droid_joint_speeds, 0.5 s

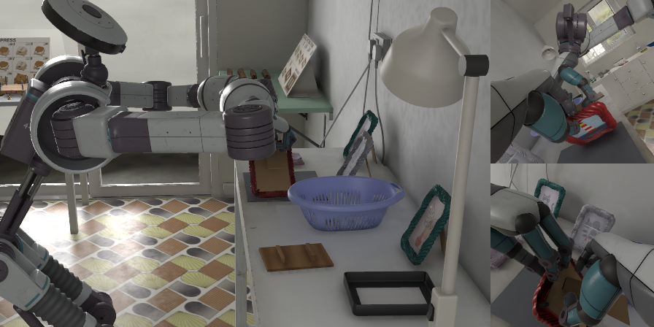R joints 128 42 -95 125 57 -77 102, 670 -16 128, 3 25 -97, 99 -16 0, 29, tips 24 24 133, 25 92 135, 9 55 92. L joints 97 49 -66 98 143 -58 -70, 676 39 145, -9 -62 -78, 12 77 -63, 4, tips 22 -47 153, 30 -69 154, 7 -73 155. Torso joints 407. Base. Camera 27 -1961 827, 26 90 -34, 96 -27 0

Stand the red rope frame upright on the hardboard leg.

[0.18, 0.23, 0.10, 0.06, 0.17, 0.03, -0.36, 0.76, 0.000, 0.000, 0.000, 0.000, 0.000, 0.000, 0.000, 0.000, 0.000, 0.23, 0.05, -0.13, 0.11, -0.14, 0.17, 0.43, 1.00, 0.000, 0.000, 0.000, 0.000, 0.000, 0.000, 0.000, 0.000, 0.000, 0.001, 0.000, 0.000, 0.000]
